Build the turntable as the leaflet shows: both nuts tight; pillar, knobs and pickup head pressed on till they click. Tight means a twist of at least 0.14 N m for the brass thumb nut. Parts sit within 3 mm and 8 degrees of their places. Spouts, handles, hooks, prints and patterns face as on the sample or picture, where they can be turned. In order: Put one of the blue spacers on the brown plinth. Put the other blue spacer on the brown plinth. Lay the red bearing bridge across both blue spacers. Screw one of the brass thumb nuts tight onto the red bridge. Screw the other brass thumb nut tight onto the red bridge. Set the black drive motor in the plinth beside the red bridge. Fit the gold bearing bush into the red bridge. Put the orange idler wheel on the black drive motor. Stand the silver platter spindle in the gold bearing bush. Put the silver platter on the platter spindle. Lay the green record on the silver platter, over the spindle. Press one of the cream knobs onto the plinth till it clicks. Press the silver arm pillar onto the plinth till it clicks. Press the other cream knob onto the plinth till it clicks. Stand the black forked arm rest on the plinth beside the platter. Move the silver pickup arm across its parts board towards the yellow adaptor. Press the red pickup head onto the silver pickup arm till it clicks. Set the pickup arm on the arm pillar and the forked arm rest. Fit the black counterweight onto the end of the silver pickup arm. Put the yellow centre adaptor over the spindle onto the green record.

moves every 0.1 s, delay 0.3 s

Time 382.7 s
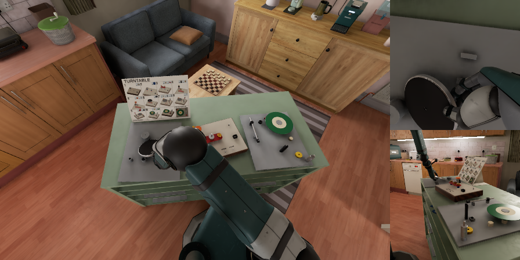C559 R440709343426537556535593485005t519546622i524568626m507563625e494583290 E532558

Rt502534477
hold
hold
R501499500500500500500t501519490i499489497m499492497
Rt501500500i500499500m500499500
Rt500498500i500502500m500502500
Rt500497500i500503500m500503500
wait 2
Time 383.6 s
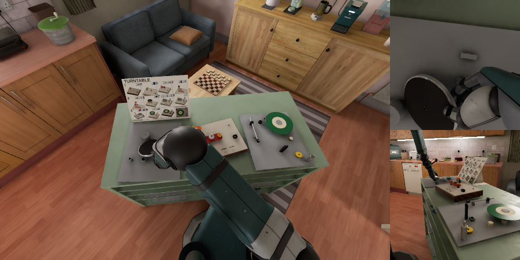C559 R440709343426537556535592485008t519544623i525569626m507565626e494583290 E532558

hold
Rm500498499
Rm500497499
hold
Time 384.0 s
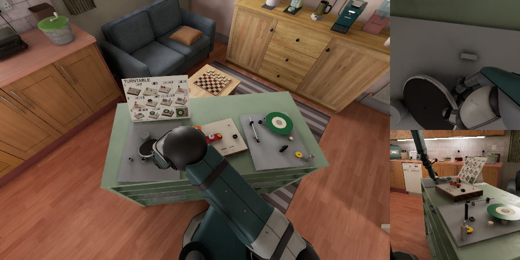C559 R441709343426537556535593485013t519542622i525573626m506569626e494583290 E532558

Ri499498499m500497499
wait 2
Rm500497499
R500500501i500499500
R499500502
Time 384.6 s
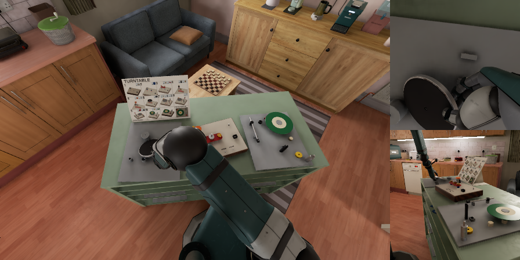C559 R441709343426537556535593485012t519542622i524572625m507568626e494583290 E532558

R498500503
R498500504499501499500m501497499
R498500505
R497500506499500499500
R496500507499500499500i500501500m500498499
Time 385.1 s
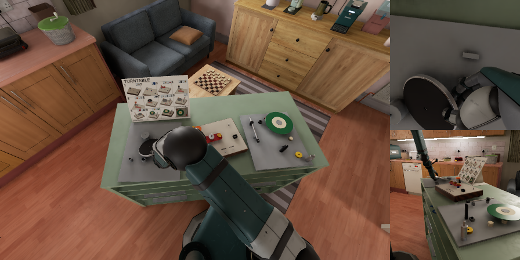C559 R440710344426538556535592484012t519542622i524571626m507567625e494584290 E532558

R496501507499500499500
R496501506499500499500m499498500
R496500506i500497500m499499500
R497500506499501500500i500494501
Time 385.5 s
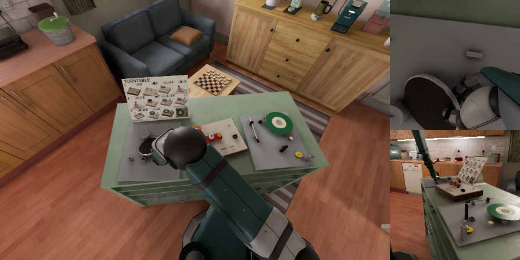C559 R438710347427540556537591483012t519542622i524572626m507566625e494585291 E532558

R497500506499501499500
R498500504i500495500
Ri500495499m500499500
Ri500495499
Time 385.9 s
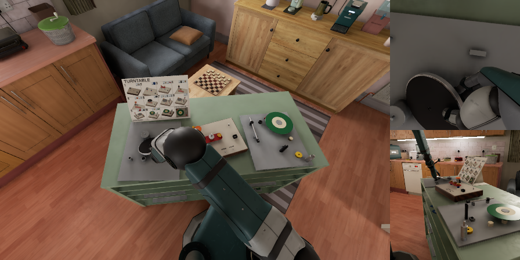C559 R437710349428542556538591481011t519542622i524569627m507566625e494586292 E532558

Ri500495499m500501501
Ri500495499
R500500501t500499500i500496499
R499500503m500499500
R498501505
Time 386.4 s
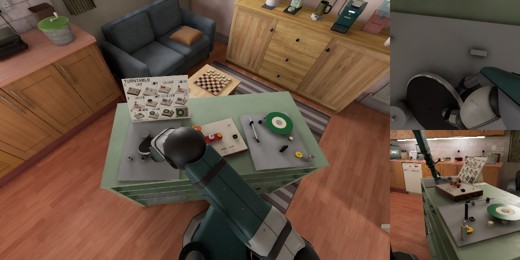C559 R437710349428542556538591481010t519542622i525568627m507566626e494587292 E532558

R498501506
R498501506m500499500
R498500505t500501499
R498500504
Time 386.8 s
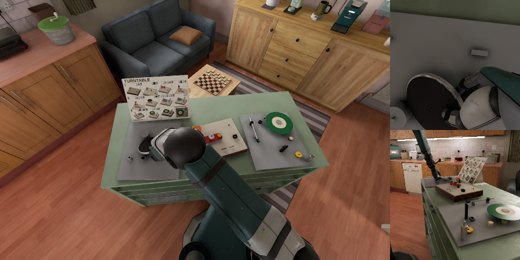C559 R436711351428542556538590481011t519540623i525567626m507566626e493588292 E532558

hold
hold
hold
Rt496491503i499495499m500494500
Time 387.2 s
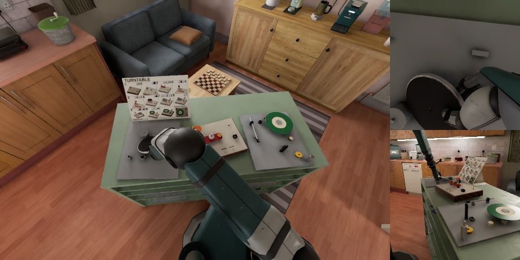C559 R436711352428542556538590481010t519541622i525567626m506565626e493589293 E532558

Ri499496499
Ri499497499m500494499
Rt499505499i499495499m500497498
Rt502522492i498488497m499491495
Rt504535483i497481493m499485491
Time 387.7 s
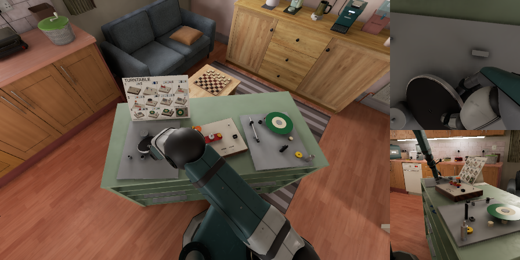C559 R435711352428542556538590481015t516533625i524564626m507560626e493589293 E532558

Rt504534481i497480492m499483491
Ri497479491m499482491
Rt504532482
hold
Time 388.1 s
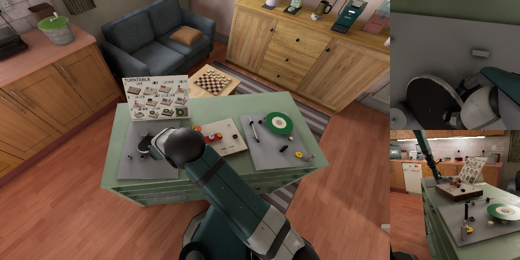C559 R435711352428542556538590481006t516540623i523562625m508559624e493589293 E532558

Rt502532482
hold
hold
hold
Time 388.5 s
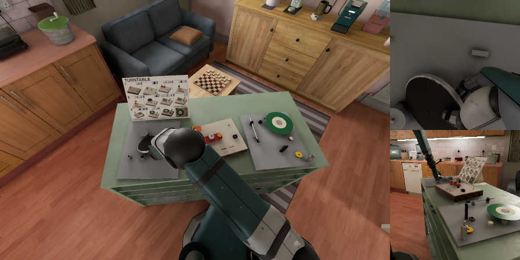C559 R435711352428542556538590481006t518539623i523562625m510559625e493589293 E532558

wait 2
R501499500501501501500
R501499499502501502500t501532482i498481492m495481490
R502499498503500503500
R503499497504499504500
R503499496505499505500
R504498495506498505500
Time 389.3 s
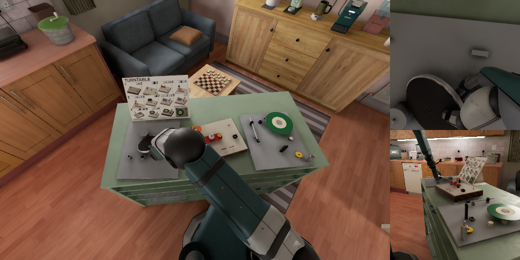C559 R436711352428540557536591482006t518539623i523561625m510559625e493589293 E532558

R505497494507498505500
R505497494508498506500
R505497494509498507500
R505496494509498507500
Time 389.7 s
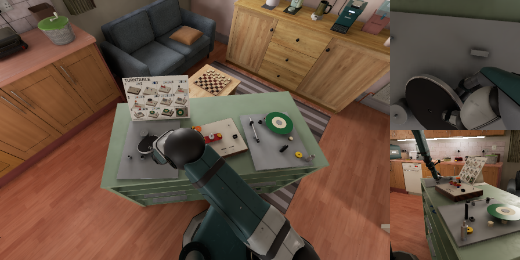C559 R437711350425531558531595490006t518539623i524561625m510559625e493589292 E532558

R505496494509498507500
R505496494509498506500
R504495494508498506500
R503495495508499506500
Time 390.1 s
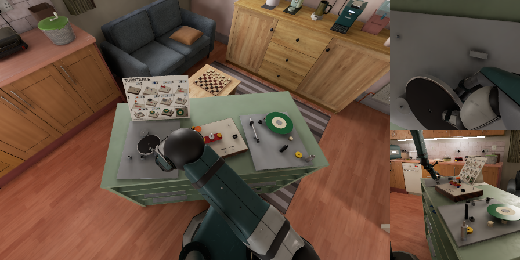C559 R438709347421516559522598502006t517539623i524561625m510559625e493590293 E532558

R503495496507499506500
R503496497506499505500i497482493m495480489
R502497498505500505500
R501498498504500504500
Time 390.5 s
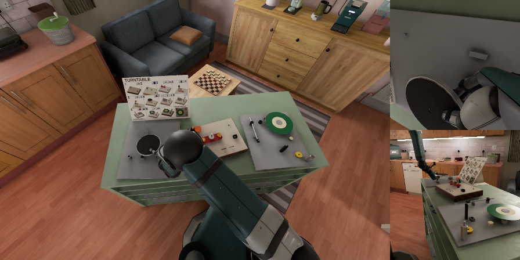C559 R440707345418503558513598514006t517539623i524561625m510559625e492592293 E532558

R501498499m498482490
R501499500501500501500
hold
hold
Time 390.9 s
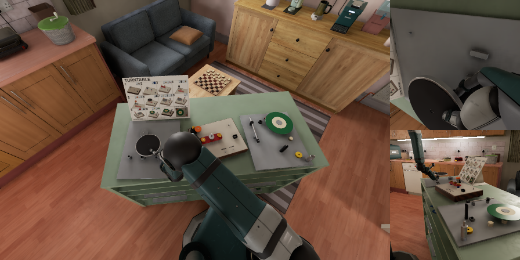C559 R440706344418494557507598520006t516539623i523562625m506558624e492594293 E532558

hold
R509492500501501501500
R519485501501503501500
R524481503501503500500
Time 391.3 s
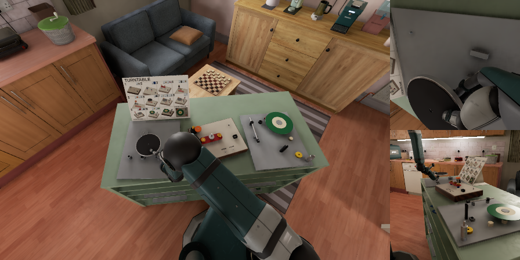C559 R440706344418494557507598520006t517539623i523562625m508559624e492595293 E532558

R526480503501504500500
R527480503501504501500
R528482503500505501500
R530486503500505500500
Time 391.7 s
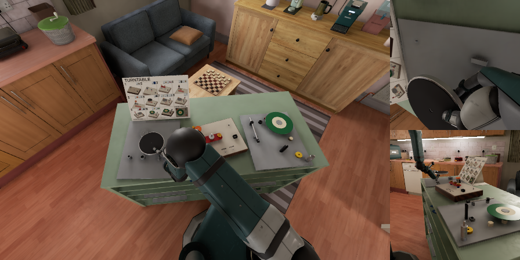C559 R448700345420494560508598520006t517539623i523562625m508559624e496587294 E532558

R532489503501505500500
R532493503501505501500
R532496504501506501500t501532483m497481490
R533499504500506500500
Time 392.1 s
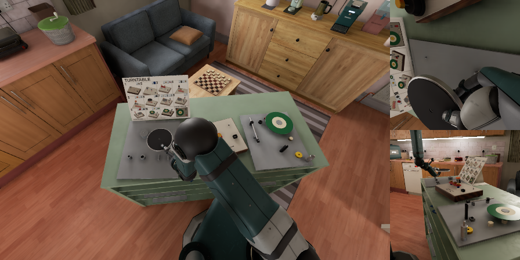C559 R461693346425494566509598519006t517539623i523562625m508559624e502580296 E532558

R534500503500506500500
R534500503501506500500
R533499504501507501500
R533500503501507501500
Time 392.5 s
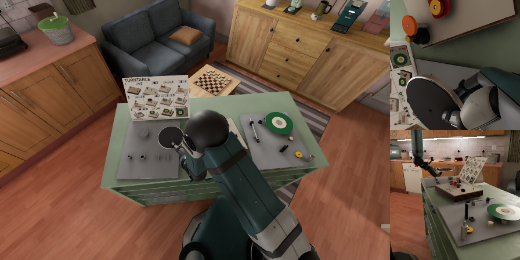C559 R475692348431494572511598518006t517539623i524561625m509559625e508579300 E532558

R533500503501507500500
R533500503500507500500t501533482i498483493m496480489
R530499503500507500500
R524499503501505500500
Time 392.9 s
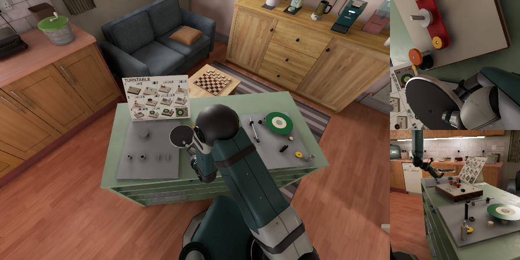C559 R489692349438494578512598517006t517539623i524561625m509559625e514580304 E532558

R517499502501504500500i497484494m501484491
R510500501
hold
Ri496486495m495480489
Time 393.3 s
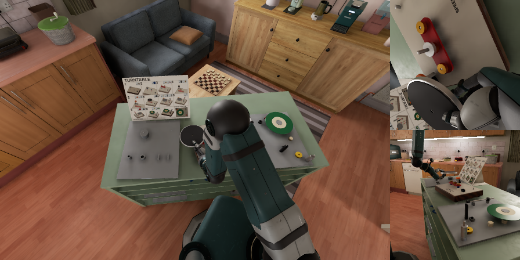C559 R500692350445494583514598516006t516538623i525560625m503557624e519580307 E532558

hold
hold
R508500501501503501500
R516500502500505503500t503533482i496485494m498481490
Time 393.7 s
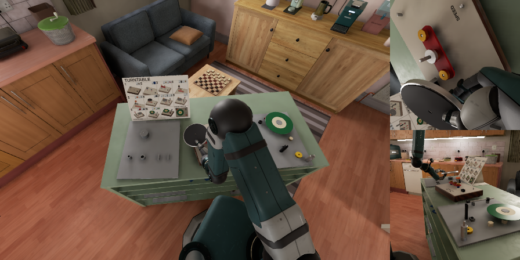C559 R502693351446494584514598516006t515538623i526560625m509559624e520580307 E532558

R520500502500506503500
R521501503501507503500
R521501503501507503500
R521501504500507503500i497483493m499482491
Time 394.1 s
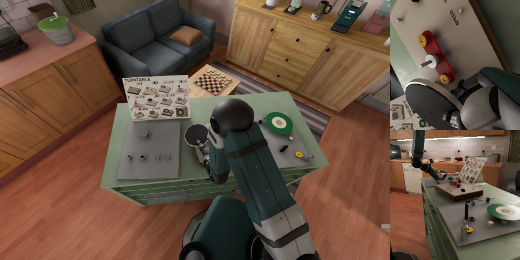C559 R505693351449494586513598515006t515538623i525560625m507559624e522580308 E532558

R521501503500507503500
R520501503501506503500
R517502502501505502500
R513503502501504501500
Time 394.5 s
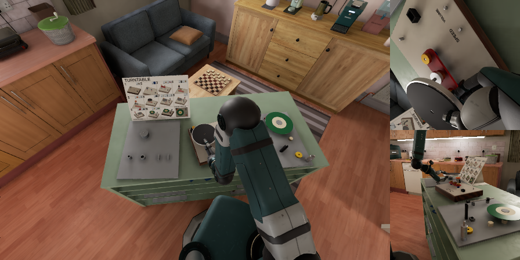C559 R516694353460492591509599513006t515538623i523560625m506559624e528582311 E532558

R507501502
R503499501
R501499500
hold
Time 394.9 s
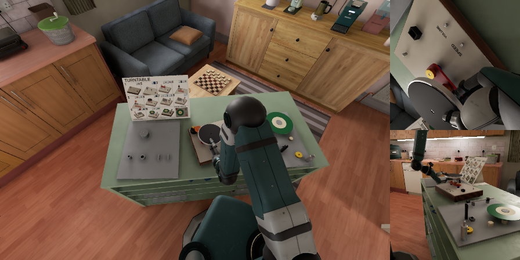C559 R522695354466490594508599513006t515538623i523560625m505558624e531584313 E532558

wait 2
R502500501502501500500m500484492
R503500502503501501500
R503500502
hold
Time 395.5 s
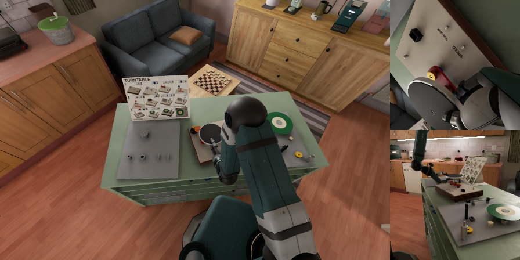C559 R522695354466490594508599513006t515538623i523560625m505558624e531585313 E532558

R500499500501500500500
hold
hold
R501500500
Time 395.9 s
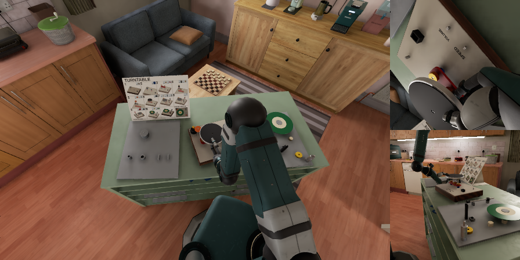C559 R523695355467488594507599515006t515538623i523561625m504558624e531586314 E532558

R501501500
R501502500
R500502500
R500502500
hold
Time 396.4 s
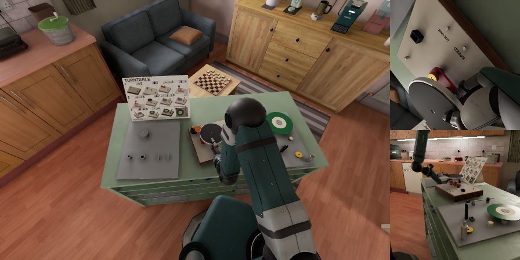C559 R523696355467488594507599515006t515538623i523561625m504558624e531587314 E532558

R501501500t502533482i498482492m501485493
R501502500
hold
hold
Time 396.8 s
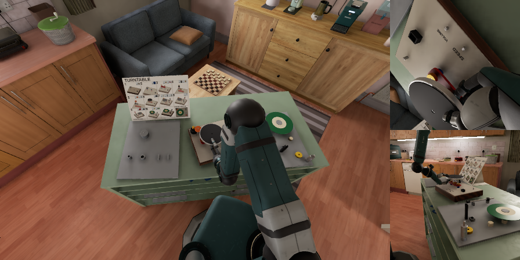C559 R523697355467488594507599515006t515538623i523560625m504558624e531588314 E532558

hold
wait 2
R500500500
R500502500
R500503500
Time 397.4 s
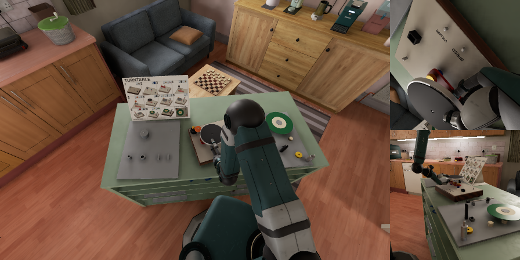C559 R523697355467488594507599515006t515538623i524560625m503558624e531588314 E532558

R500503499
R500503499
R501503500
R501503500
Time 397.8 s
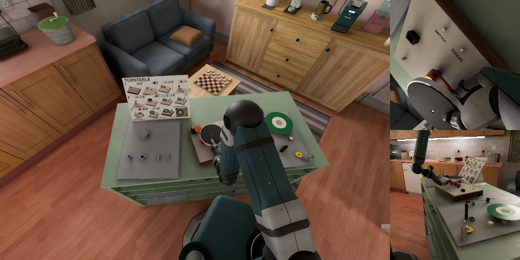C559 R523699355467488594507599515006t515538623i524560625m503558624e531590315 E532558

R500503500
R500502500
hold
hold
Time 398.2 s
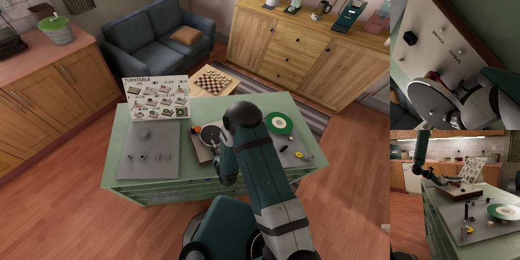C559 R523701355467488594507599515006t515538623i524560625m503558624e531591315 E532558

hold
hold
hold
R500500500
R500501500
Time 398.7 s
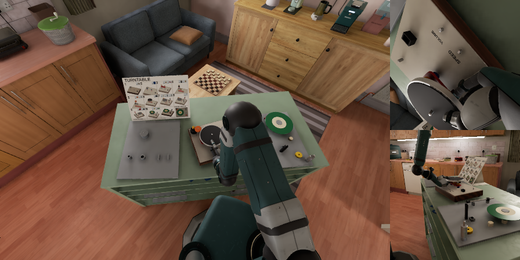C559 R523701355467488594507599515006t515538623i524560625m503558624e531592316 E532558

R501502500
R501502499
R500502499
R500502500t502533482i496481492m502484493
hold
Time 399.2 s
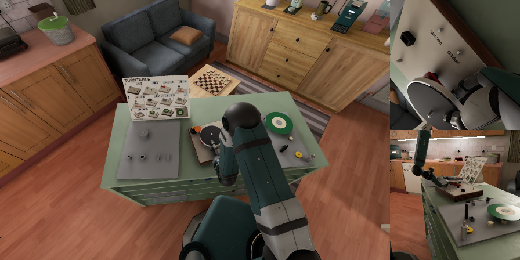C559 R523702355467488594507599515006t515538623i524560625m503558624e531592316 E532558

R500499500
hold
hold
hold
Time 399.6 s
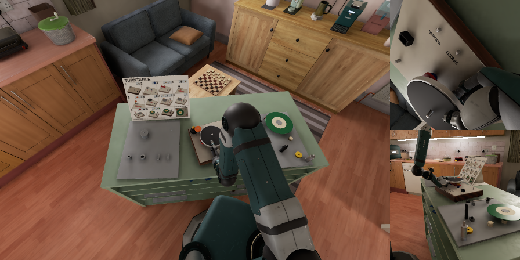C559 R523702355467488594507599515006t515538623i522560624m506558625e531593316 E532558

hold
hold
R501498499t500520492i499489496m500491496
R501497499500500500500t500502500i500499500m500499500
Rt500498500i500502500m500502500
